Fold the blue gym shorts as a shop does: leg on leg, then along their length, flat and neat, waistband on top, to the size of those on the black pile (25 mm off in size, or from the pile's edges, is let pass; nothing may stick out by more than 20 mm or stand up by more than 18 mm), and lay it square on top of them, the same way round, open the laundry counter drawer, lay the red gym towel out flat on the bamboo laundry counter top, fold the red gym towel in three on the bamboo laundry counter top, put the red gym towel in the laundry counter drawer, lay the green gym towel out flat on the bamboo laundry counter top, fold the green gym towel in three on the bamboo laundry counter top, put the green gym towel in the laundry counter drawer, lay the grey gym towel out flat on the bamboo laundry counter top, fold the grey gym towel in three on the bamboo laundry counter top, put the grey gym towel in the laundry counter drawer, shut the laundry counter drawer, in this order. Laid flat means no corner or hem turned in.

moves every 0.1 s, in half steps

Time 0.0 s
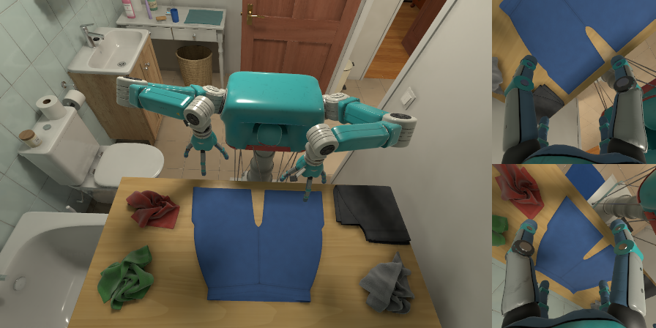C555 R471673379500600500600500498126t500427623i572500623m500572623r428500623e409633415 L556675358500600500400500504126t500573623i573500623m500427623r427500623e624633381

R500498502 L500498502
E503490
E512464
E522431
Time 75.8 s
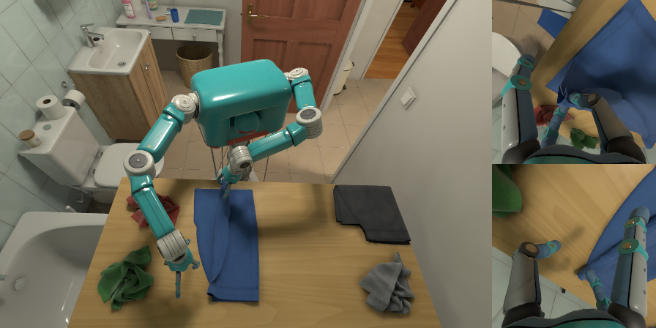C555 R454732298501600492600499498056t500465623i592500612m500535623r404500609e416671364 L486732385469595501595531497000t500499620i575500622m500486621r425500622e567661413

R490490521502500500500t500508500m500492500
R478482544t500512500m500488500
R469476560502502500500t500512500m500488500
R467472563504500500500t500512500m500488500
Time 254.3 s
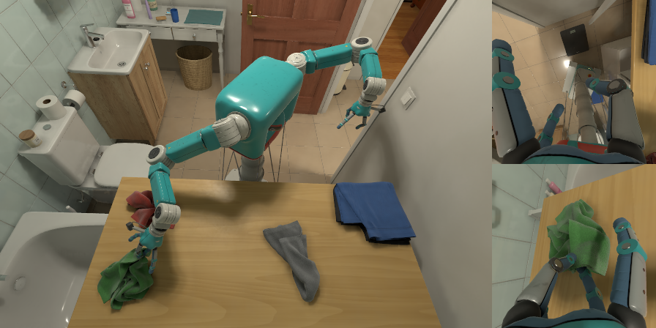C555 R412733308448571452552571548001t500496625i575500622m500510625r425500622e417709401 L638704458500600500546500411050t500532623i596500608m500468623r404500608e645653531

R512428503498490502500e500498494
R514428505498486502500e492484498
R518422507498484502500e488476499
R520420507496484502500e498490490
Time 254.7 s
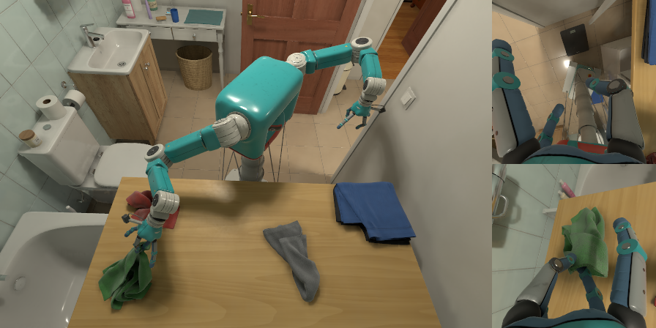C555 R415717309452569446546572552001t500496625i575500622m500510625r425500622e416707400 L638704458500600500546500411050t500532623i596500608m500468623r404500608e645653531

R522418507496484502500e501496484
R524418507496484502500
R526416507496482502500
R528416505496482504500
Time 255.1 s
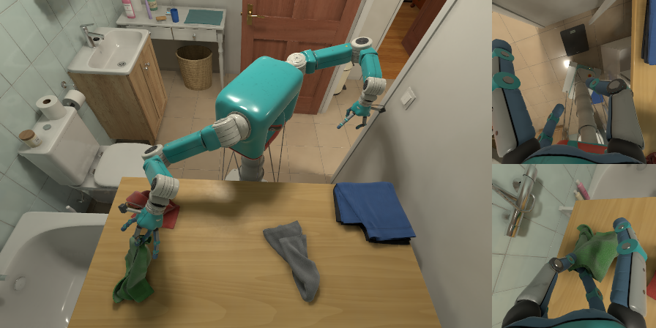C555 R420699310458567438538575555001t500496625i575500622m500510625r425500622e415703397 L638704458500600500546500411050t500532623i596500608m500468623r404500608e645653531

R530418505498482504500
R532418503498482502500e493464474
R534420502496482502500e499468468
R538422500494482502500
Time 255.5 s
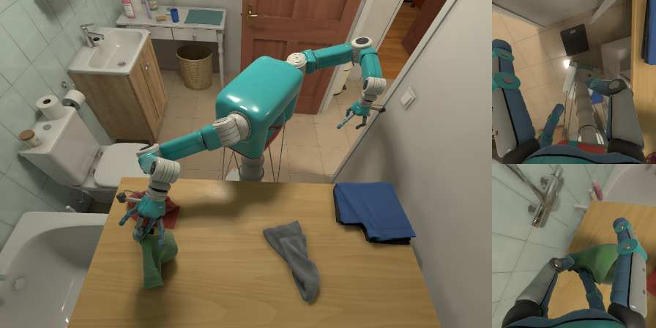C555 R428681311466564431528577558001t500496625i575500622m500510625r425500622e413694391 L638704458500600500546500411050t500532623i596500608m500468623r404500608e645653531

R542420500494482502500
R548420498494482500500
R552422498494480500500
R554426498494480502500
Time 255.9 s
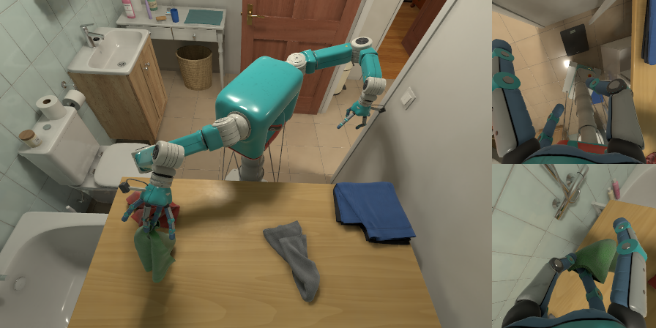C555 R438664310476561424519580557001t500496625i575500622m500510625r425500622e414684382 L638704458500600500546500411050t500532623i596500608m500468623r404500608e645653531

R558426495494480502500
R560428495494480502500
R562432495494482500500
R560438493494482500500
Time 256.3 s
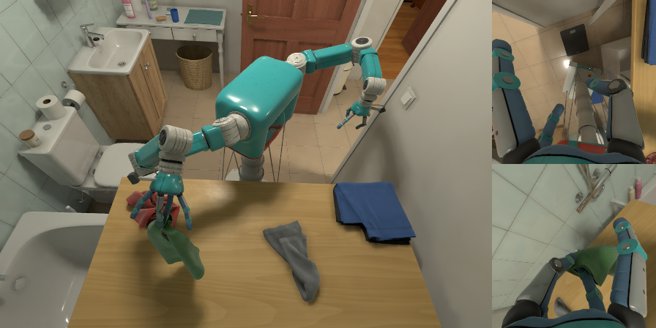C555 R452649309487557419510582556001t500496625i575500622m500510625r425500622e418674372 L638704458500600500546500411050t500532623i596500608m500468623r404500608e645653531

R560440493494482502500
R560444493494482502500
R560448493494482500500
R560454491494482500500
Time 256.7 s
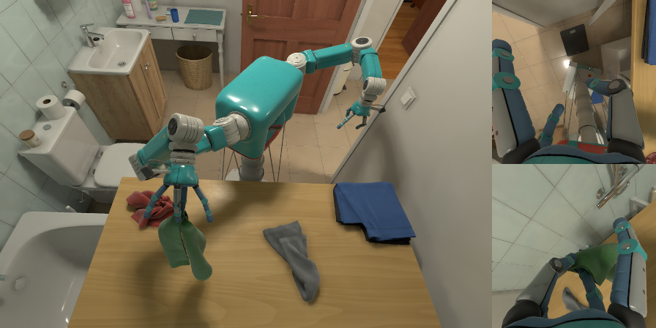C555 R465637307497553416501585553001t500496625i575500622m500510625r425500622e425665363 L638704458500600500546500411050t500532623i596500608m500468623r404500608e645653531

R560456489494484500500
R560460489496486498500e540478460
R559462487496486498500e546480458
R557464485496486500500e537478470
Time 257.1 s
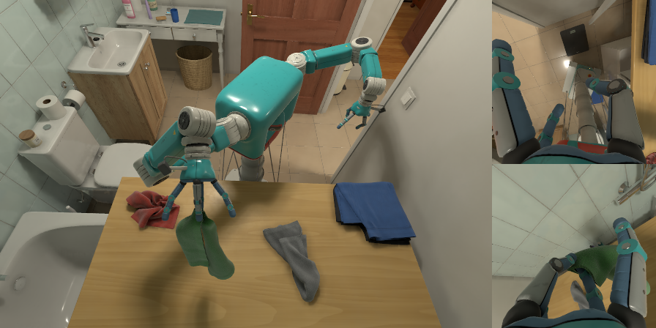C555 R479628304508551414496586550001t500496625i575500622m500510625r425500622e434659355 L638704458500600500546500411050t500532623i596500608m500468623r404500608e645653531

R555468483496486500500
R553472486496486500500
R551474486496488500500e533484478
R549476486496490500500
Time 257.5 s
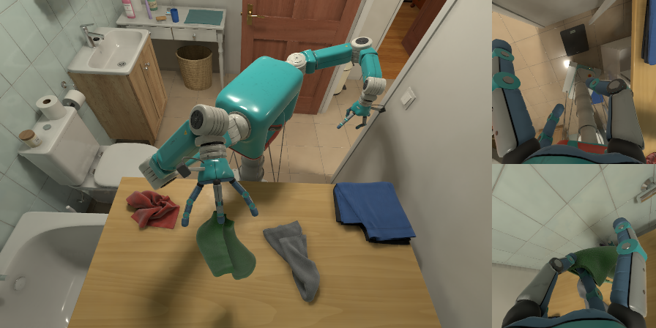C555 R491622301516548414491587548001t500496625i575500622m500510625r425500622e441654350 L638704458500600500546500411050t500532623i596500608m500468623r404500608e645653531

R544480488496490498500
R524488493
R506494500
hold
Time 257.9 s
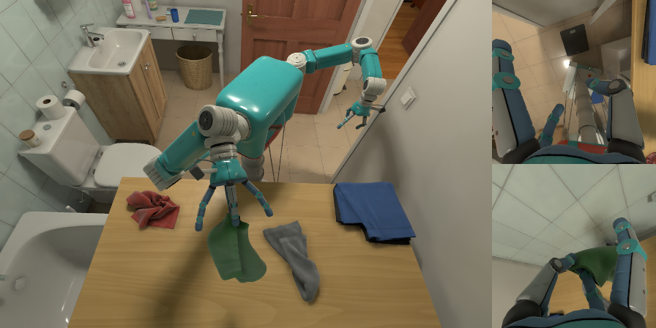C555 R498620299520547414489588546001t500496625i575500622m500510625r425500622e444652349 L638704458500600500546500411050t500532623i596500608m500468623r404500608e645653531

hold
hold
hold
R496496502
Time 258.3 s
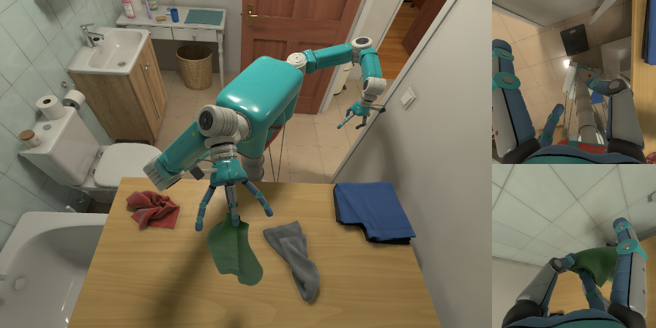C555 R498620299520547414489588546001t500496625i575500622m500510625r425500622e444652349 L638704458500600500546500411050t500532623i596500608m500468623r404500608e645653531

hold
hold
R498498500
hold
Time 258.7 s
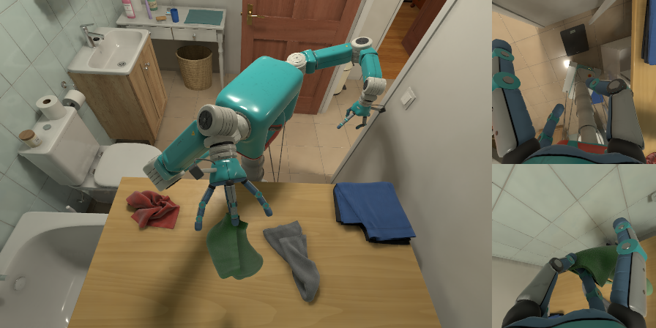C555 R497619299520547414489588546001t500496625i575500622m500510625r425500622e444652349 L638704458500600500546500411050t500532623i596500608m500468623r404500608e645653531

hold
hold
hold
hold
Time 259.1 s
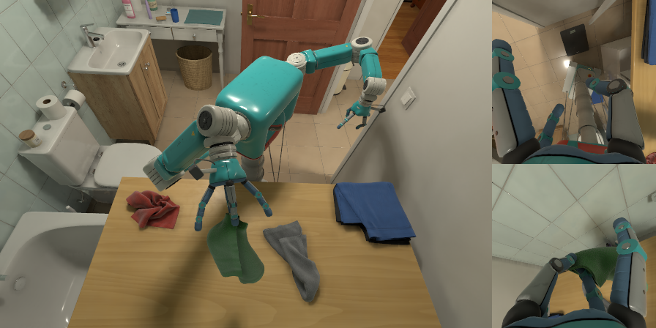C555 R497620299520547414489588546001t500496625i575500622m500510625r425500622e444652349 L638704458500600500546500411050t500532623i596500608m500468623r404500608e645653531

hold
hold
hold
hold
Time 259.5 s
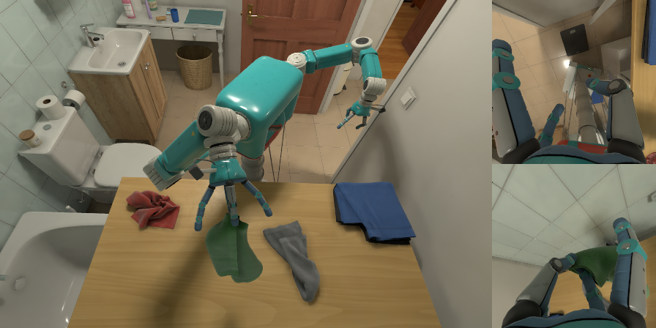C555 R497620299520547414489588546001t500496625i575500622m500510625r425500622e444652349 L638704458500600500546500411050t500532623i596500608m500468623r404500608e645653531

hold
hold
hold
hold
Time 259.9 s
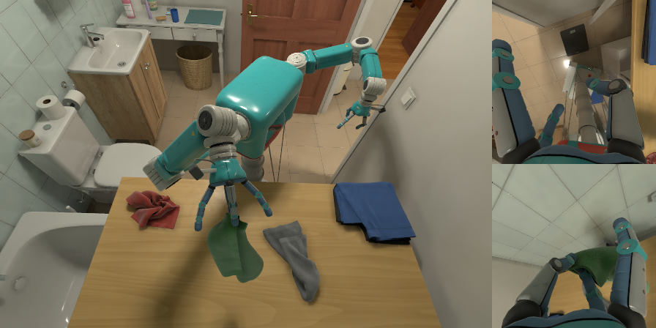C555 R497620299520547414489588546001t500496625i575500622m500510625r425500622e444652349 L638704458500600500546500411050t500532623i596500608m500468623r404500608e645653531

hold
hold
hold
hold
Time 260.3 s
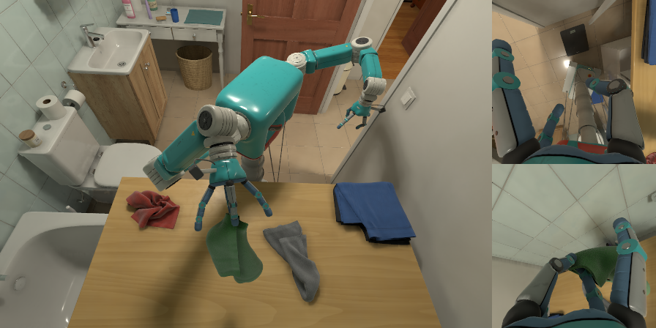C555 R497620299520547414489588546001t500496625i575500622m500510625r425500622e444652349 L638704458500600500546500411050t500532623i596500608m500468623r404500608e645653531

hold
hold
hold
hold
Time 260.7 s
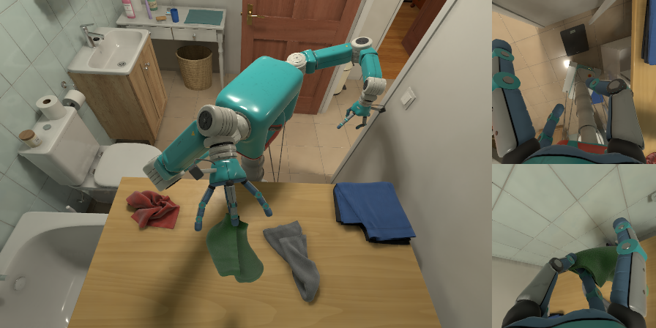C555 R497620299520547414489588546001t500496625i575500622m500510625r425500622e444652349 L638704458500600500546500411050t500532623i596500608m500468623r404500608e645653531

hold
hold
hold
hold
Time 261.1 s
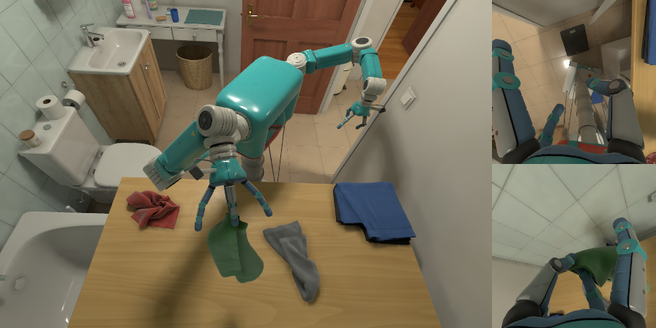C555 R497620299520547414489588546001t500496625i575500622m500510625r425500622e444652349 L638704458500600500546500411050t500532623i596500608m500468623r404500608e645653531

hold
hold
hold
hold
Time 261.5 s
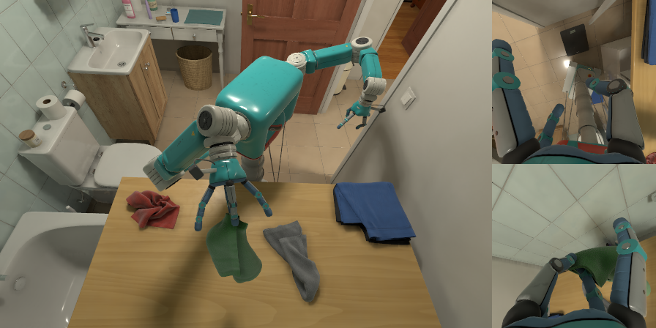C555 R497620299520547414489588546001t500496625i575500622m500510625r425500622e444652349 L638704458500600500546500411050t500532623i596500608m500468623r404500608e645653531

hold
hold
hold
hold
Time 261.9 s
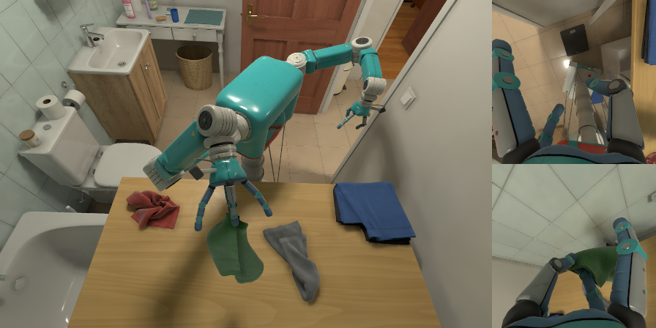C555 R497620299520547414489588546001t500496625i575500622m500510625r425500622e444652349 L638704458500600500546500411050t500532623i596500608m500468623r404500608e645653531

hold
hold
hold
hold
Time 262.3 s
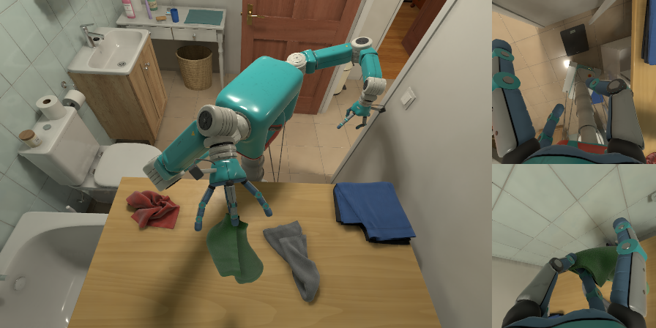C555 R497620299520547414489588546001t500496625i575500622m500510625r425500622e444652349 L638704458500600500546500411050t500532623i596500608m500468623r404500608e645653531

E499490
E499467
E500439
E500423
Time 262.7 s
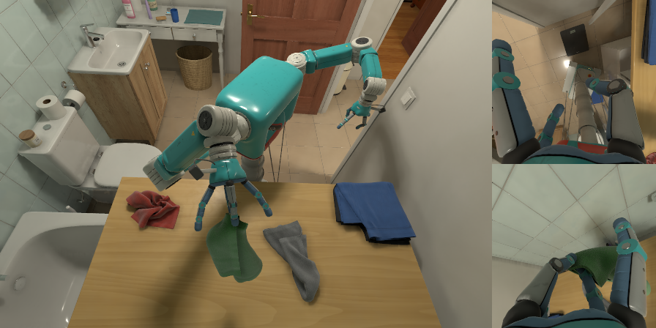C555 R497620299520547414489588546001t500496625i575500622m500510625r425500622e444652349 L638704458500600500546500411050t500532623i596500608m500468623r404500608e645653531

E500429
E500453
hold
hold
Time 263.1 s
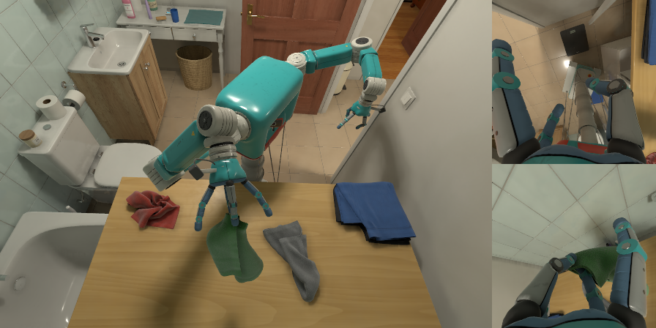C555 R497620299520547414489588546001t500496625i575500622m500510625r425500622e444652349 L638704458500600500546500411050t500532623i596500608m500468623r404500608e645653531

hold
hold
hold
hold
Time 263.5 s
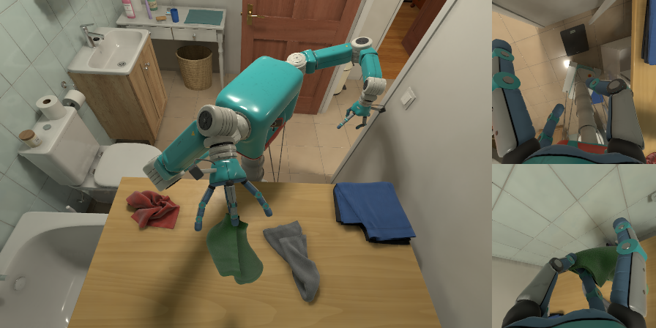C555 R497620299520547414489588546001t500496625i575500622m500510625r425500622e444652349 L638704458500600500546500411050t500532623i596500608m500468623r404500608e645653531

hold
hold
hold
hold
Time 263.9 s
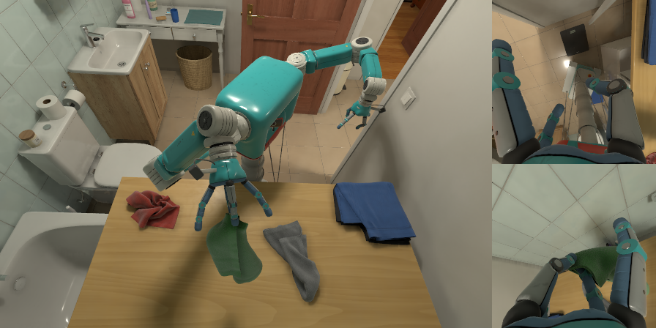C555 R497620299520547414489588546001t500496625i575500622m500510625r425500622e444652349 L638704458500600500546500411050t500532623i596500608m500468623r404500608e645653531

hold
hold
hold
hold
E500509
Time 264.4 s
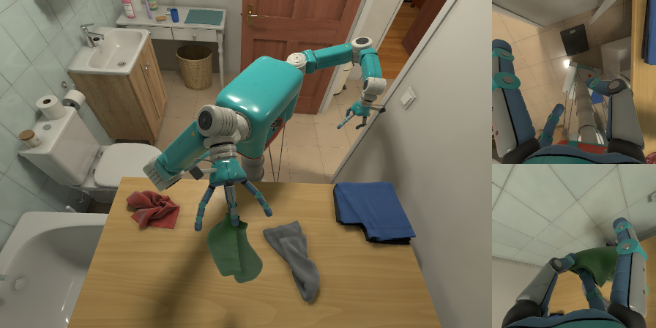C555 R497620299520547414489588546001t500496625i575500622m500510625r425500622e444652349 L638704458500600500546500411050t500532623i596500608m500468623r404500608e645653531

E500532
E500561
E500582
E500582
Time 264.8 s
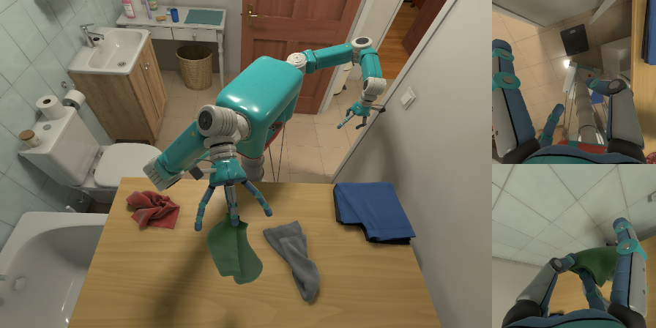C555 R497620299520547414489588546001t500496625i575500622m500510625r425500622e444652349 L638704458500600500546500411050t500532623i596500608m500468623r404500608e645653531

E500561
hold
hold
hold
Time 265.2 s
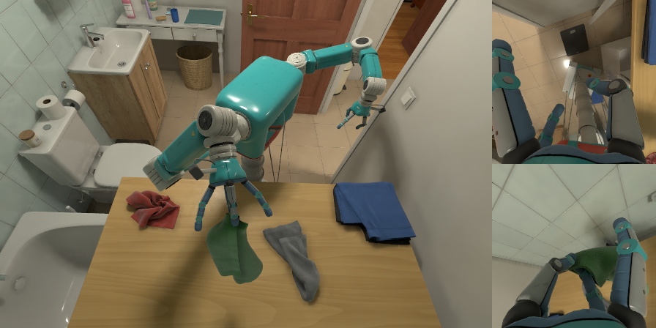C555 R497620299520547414489588546001t500496625i575500622m500510625r425500622e444652349 L638704458500600500546500411050t500532623i596500608m500468623r404500608e645653531

hold
hold
hold
hold
R497504512502496502500
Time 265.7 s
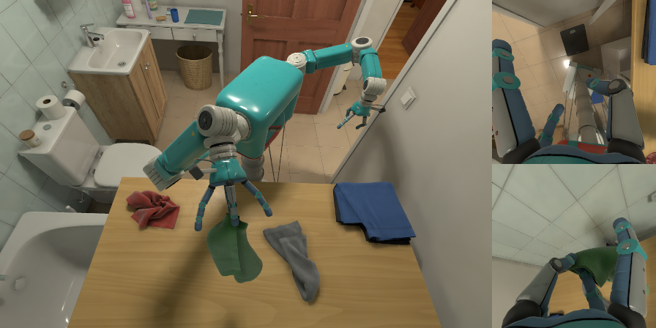C555 R497620299520547414489588546001t500496625i575500622m500510625r425500622e444652349 L638704458500600500546500411050t500532623i596500608m500468623r404500608e645653531

R497512524506494504500
R497518530508492504500
R497518530508492504500
R496518532508492504500
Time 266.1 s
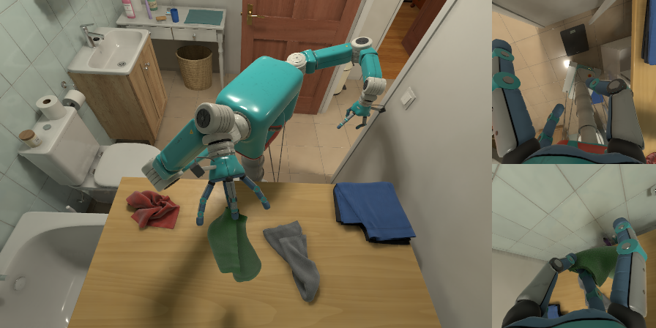C555 R497624305524552418484586549001t500496625i575500622m500510625r425500622e442654349 L638704458500600500546500411050t500532623i596500608m500468623r404500608e645653531

R496520534508492504500
R498522536508492504500
R498522538510490504500
R498522538510490504500
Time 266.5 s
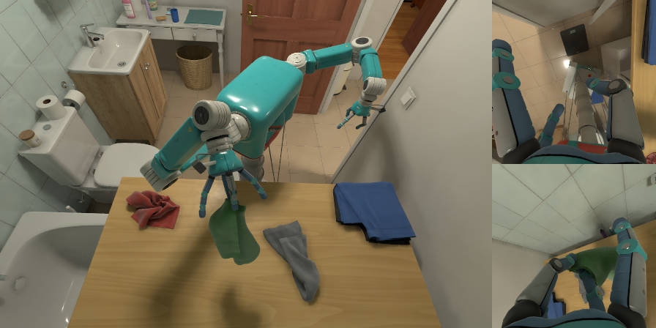C555 R497629313528558423479582554000t500497625i575500622m500510625r425500622e440656350 L638704458500600500546500411050t500532623i596500608m500468623r404500608e645653531

R496522540510490504500
R496524542512490503500
R498524542512490503500e488508507
R498524544512488505500e483504513
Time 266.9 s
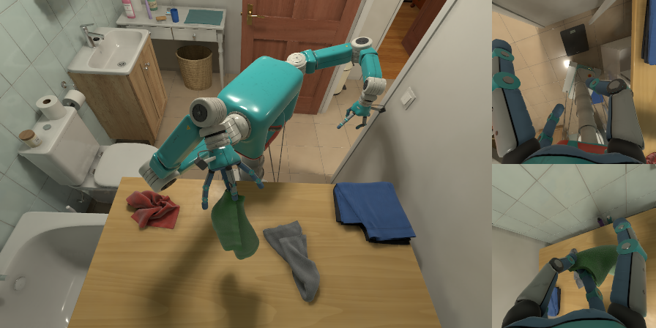C555 R497635322532564430472576558000t500497625i575500622m500511625r425500622e438658351 L638704458500600500546500411050t500532623i596500608m500468623r404500608e645653531

R496526546512488505500e485504513
R496526550512490505500e483502515
R498524552510492506500e481496519
R499522556510492506500e481492521
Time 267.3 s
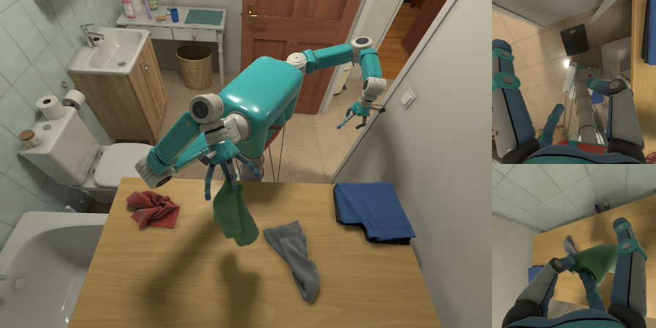C555 R496641333534571439465570562000t500497625i575500622m500511625r425500622e434658355 L638704458500600500546500411050t500532623i596500608m500468623r404500608e645653531

R499520562512492507500e483492517
R499520566512492507500e485486519
R497522566510492508500e487490517
R497522564510492508500e487492515
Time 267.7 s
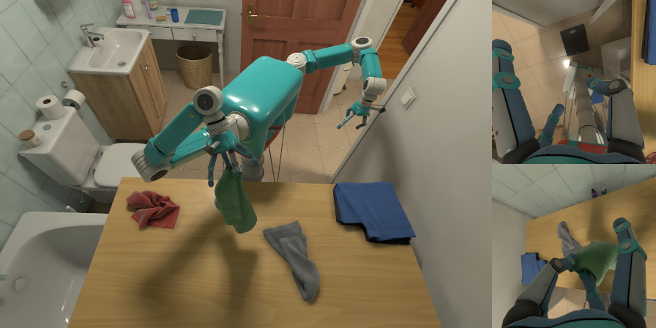C555 R496646347533578447457563565000t500497625i575500622m500511625r425500622e431656359 L638704458500600500546500411050t500532623i596500608m500468623r404500608e645653531

R499522560512492507500e490492510
R499524554512490507500
R498526544512490505500
R500528532510492506500e498510498
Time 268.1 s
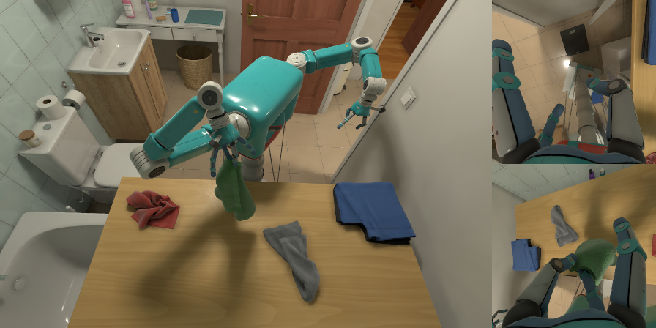C555 R496652359532584456450555567000t500497625i575500622m500511625r425500622e430655360 L638704458500600500546500411050t500532623i596500608m500468623r404500608e645653531

R499532520510494508500e502516492
R498542506e496530494
R498550494502498502500e490546496
R497544480500500500500e492546498
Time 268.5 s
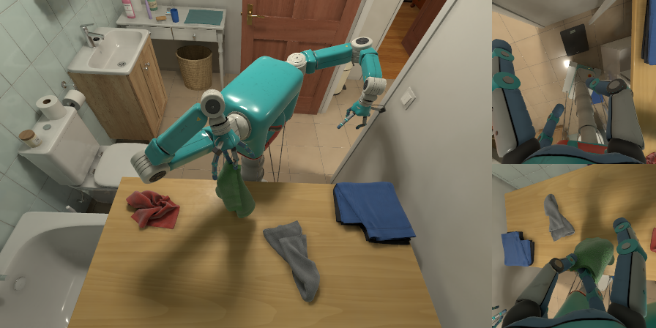C555 R496662361531587461446550568000t500497624i575500622m500511625r425500622e429661359 L638704458500600500546500411050t500532623i596500608m500468623r404500608e645653531

R497534468500502500500
R498526458500504500500
R498524450500504500500
R498524450500504500500
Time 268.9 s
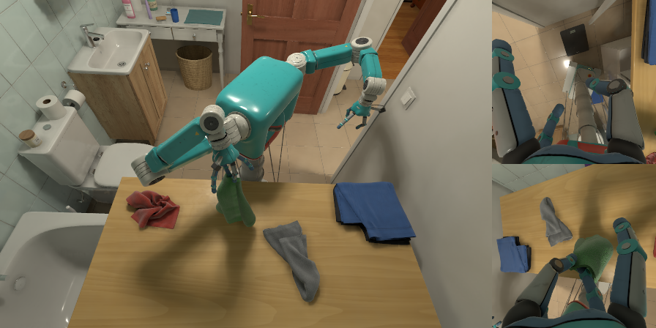C555 R496669352530587461447549569000t500497624i575500622m500511625r425500622e426669361 L638704458500600500546500411050t500532623i596500608m500468623r404500608e645653531

R498526456498506500500
R498526460498506498500
R498526462498504498500
R498526464498504498500
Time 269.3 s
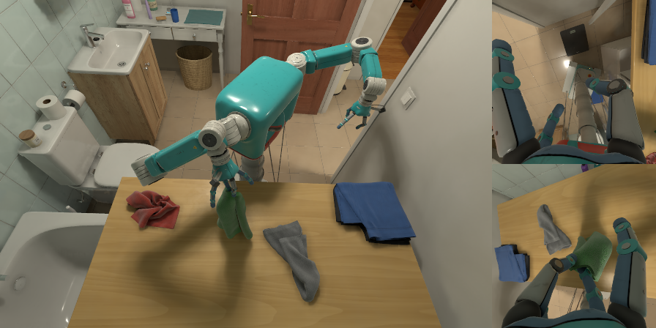C555 R496676342529586459450550571000t500497624i575500622m500511625r425500622e424674364 L638704458500600500546500411050t500532623i596500608m500468623r404500608e645653531

R498526466498504500500
R499526470498504500500
R499526472498504498500
R499524472498504498500
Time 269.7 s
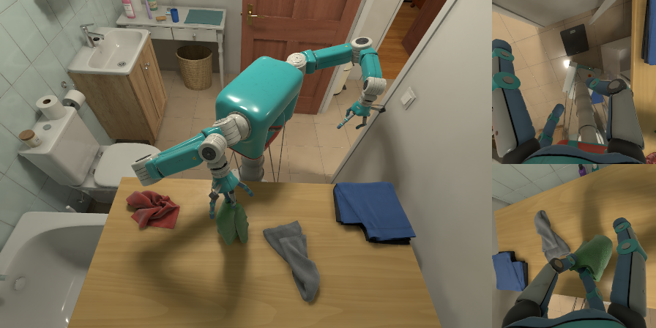C555 R495682335528586457453551572000t500497624i575500622m500511625r425500622e422677366 L638704458500600500546500411050t500532623i596500608m500468623r404500608e645653531

R499522474498504498500
R499522476498504500500
R499520480498502500500
R499510488
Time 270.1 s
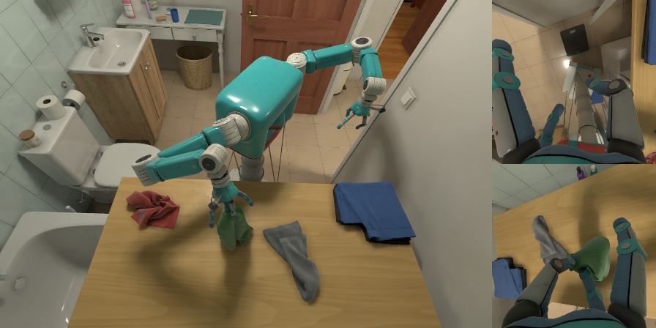C555 R495688330527585455455552572000t500497624i575500622m500511625r425500622e421679368 L638704458500600500546500411050t500532623i596500608m500468623r404500608e645653531

hold
R500498502
hold
hold
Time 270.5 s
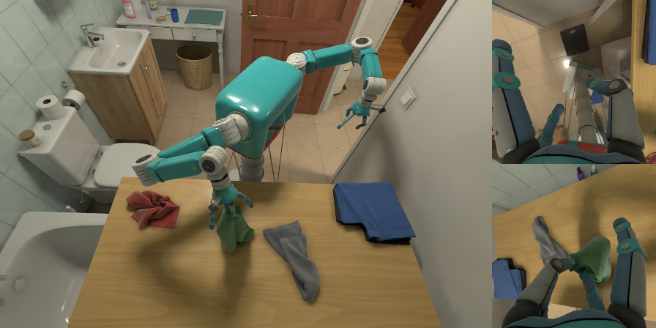C555 R496688329527585455455553572000t500497624i575500622m500511625r425500622e421680368 L638704458500600500546500411050t500532623i596500608m500468623r404500608e645653531

hold
hold
hold
hold
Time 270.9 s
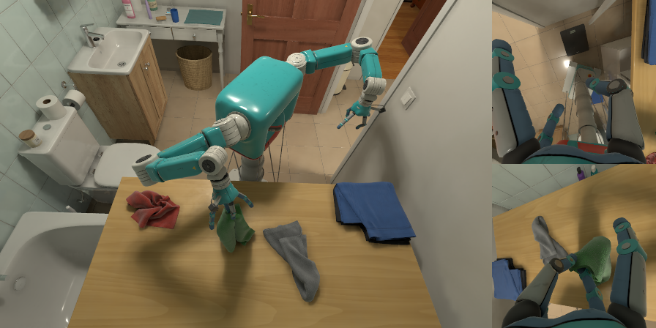C555 R496688329527585455455553572000t500497624i575500622m500511625r425500622e421680368 L638704458500600500546500411050t500532623i596500608m500468623r404500608e645653531

hold
hold
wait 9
R500508490498502500500
R499520480498504498500
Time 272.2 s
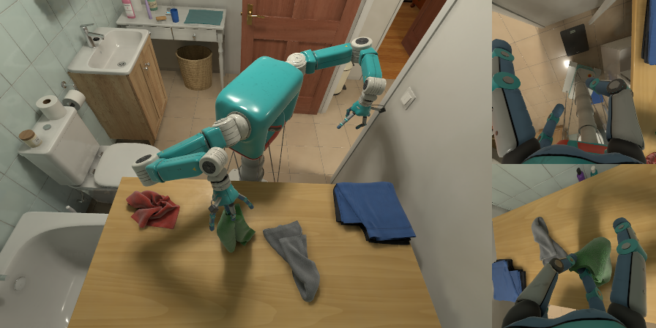C555 R496690328527585454456553572000t500497624i575500622m500511625r425500622e421680368 L638704458500600500546500411050t500532623i596500608m500468623r404500608e645653531

R499526474498504498500
R499526472498504498500e504530498
R499528472496504498500e506534498
R500532468496504498500
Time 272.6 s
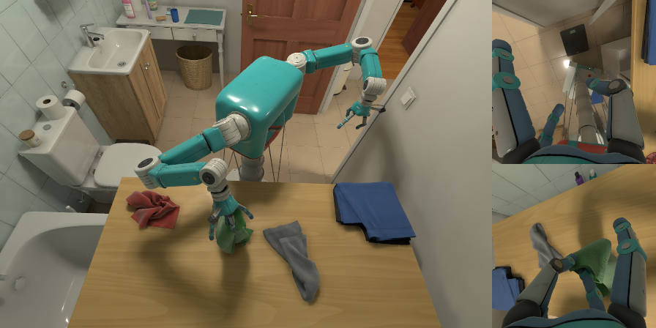C555 R496696321527583452459555573000t500497624i575500622m500511625r425500622e421685368 L638704458500600500546500411050t500532623i596500608m500468623r404500608e645653531

R500534468498504498500
R500536466496504498500
R500538466496504498500
R498540464496504498500
